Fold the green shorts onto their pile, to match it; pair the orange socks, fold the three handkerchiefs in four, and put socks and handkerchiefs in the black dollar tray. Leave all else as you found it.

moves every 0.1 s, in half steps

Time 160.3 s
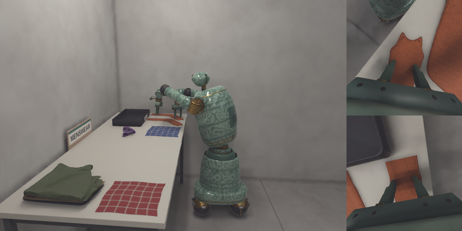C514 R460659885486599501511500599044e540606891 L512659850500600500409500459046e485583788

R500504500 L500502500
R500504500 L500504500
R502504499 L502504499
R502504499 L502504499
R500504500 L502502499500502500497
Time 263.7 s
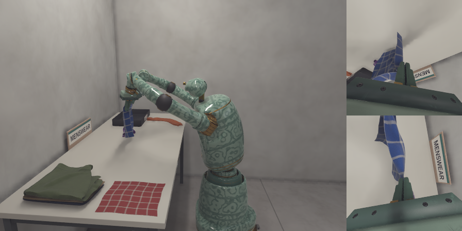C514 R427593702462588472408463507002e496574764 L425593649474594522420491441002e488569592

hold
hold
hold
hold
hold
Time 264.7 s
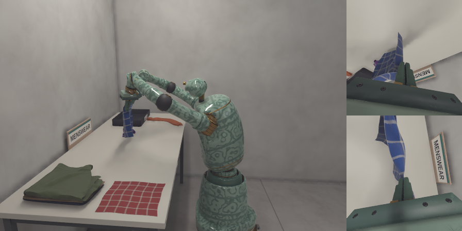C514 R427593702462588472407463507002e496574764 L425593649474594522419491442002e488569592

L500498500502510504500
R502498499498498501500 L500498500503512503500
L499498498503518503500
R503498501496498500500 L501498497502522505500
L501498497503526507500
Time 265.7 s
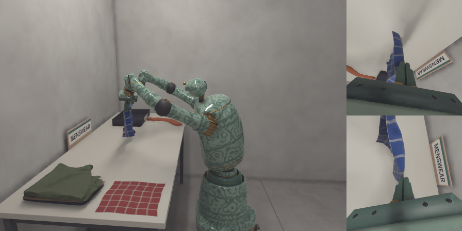C514 R428593703463586466407463506002e496576766 L424593648476590538404484477002e487575586

R503498501496498500500 L501496497505528506500
L501498497503528507500
R503498501496498502500 L501498497503526507500
R503498501496498502500 L501498497503526507500
L501496497503526507500
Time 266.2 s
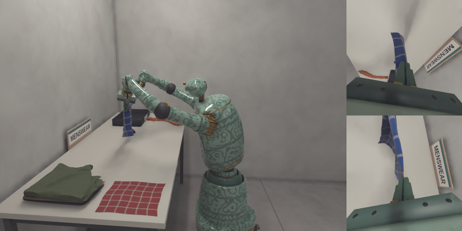C514 R428593703463585463407463506002e497577768 L424592647481587546402478501002e486579585

R501496502497500499500 L501496497503524507500
R503496501496500500500 L501498497502520505500
L501498497502514504500
L502498499501510502500
R501498502500498500500 L503498497501506502500
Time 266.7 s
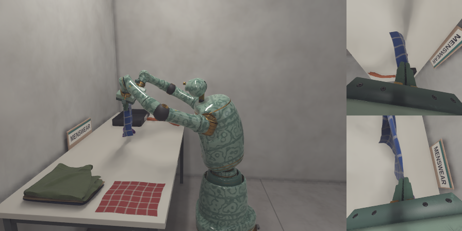C514 R428592703463584461407463507002e497578769 L424592647485585550404475514002e485581585

hold
L502498499
hold
hold
hold
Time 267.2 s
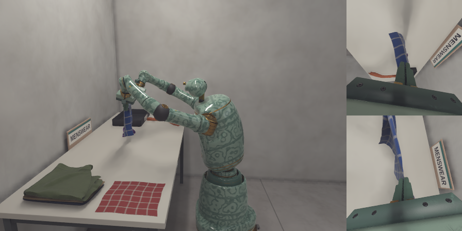C514 R428592703464584460407463506002e497578769 L424592647485585550404474515002e485582585

hold
hold
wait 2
R506498499 L505498498
R513498499 L512498497
R522498499501502497500 L521498497498500501500
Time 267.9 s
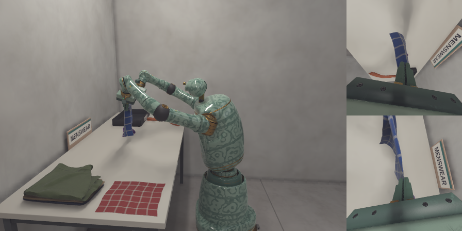C514 R429593703464584460407463506002e497578769 L425592646485585550404474514002e485582584

R530500499 L530500498497500499500
R541500499502500495500 L542502496497500499500
R549500497503500492500 L550502495497498499500
R557500494502500490500 L558500493495498498500
R561502494502500490500 L563502494495498498500
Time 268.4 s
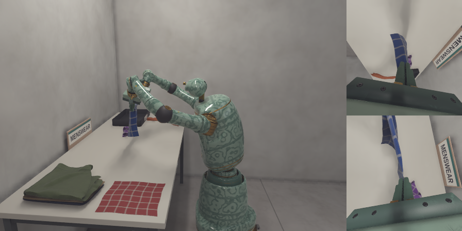C514 R440593702468587462405468506002e499577773 L435593646484586548404475514002e489582577

R564502495502500490500 L566502495495498498500
R566500495501500488500 L566502495495498498500
R566500495501502488500 L566502495e528490470
R564502495502502490500 L566502495497500497500
R564502495502500490500 L566502495494498496500
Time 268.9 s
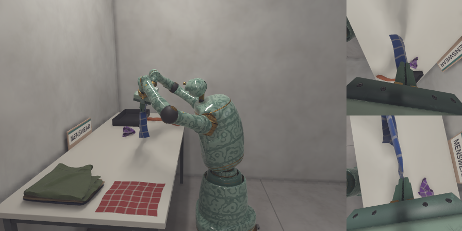C514 R456594701475590463403476507002e503576778 L452594644484588544404476513002e496580568

R564500495501500488500 L566502495
R566500495501500488500 L564500495495498498500
R566500495502500490500 L566500495495498498500
R564502495502500490500 L566502495495498498500
R561502494502500490500 L564502495495498498500
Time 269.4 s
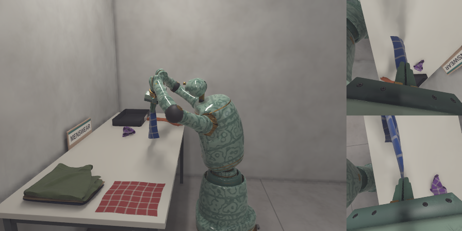C514 R472594700483592465402484507002e506575780 L468594643483590540403477511002e502578563

R558502493502500490500 L559502495495498498500
R553500496502500490500 L555502495
R545498497500500491500 L545502497497500499500
R536500497501500493500 L534500498497500497500
R523500498 L523500498
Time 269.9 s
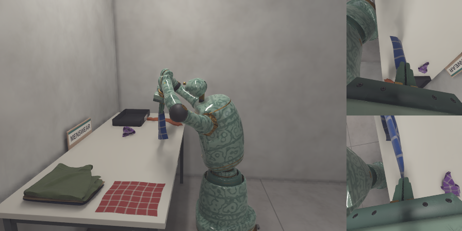C514 R485595699489594466401492508002e507574781 L481595642484592536403479511002e507576560

R514500498 L514500498
L508500499
hold
R501498502499500498500
hold
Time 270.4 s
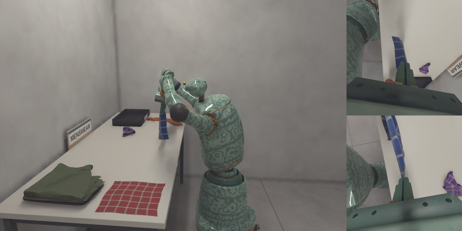C514 R487595698490594466401492507002e507574781 L483595642484592536403479511002e507576560

hold
R500502500 L500500500
R500506500 L498504501
R496512500 L496510502
R494516501501500497500 L495516502
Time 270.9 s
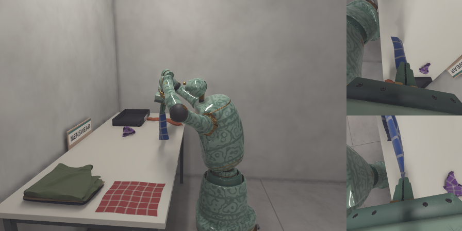C514 R486596699491594466401493507002e506575782 L482596642485592536403479511002e507576560

R490524502 L490522502
R486528502501500497500 L486528502
R481534502 L482534504
R479536503499500498500 L479536503500498500500
R477536504499500498500 L478536501
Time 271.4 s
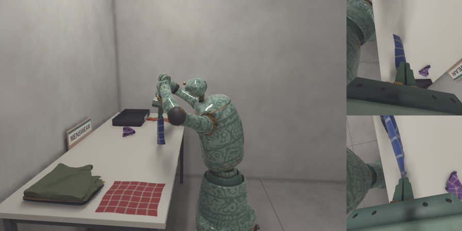C514 R482604699493594467400495507002e504580782 L478604643484592536403479510002e504581560

R475534503499500498500 L477534502
R474534501501500497500 L475532503e490514502
R472534502 L472532502499500498500e489512505
R470532502 L470530502
R469532503499500498500 L469530503501500497500
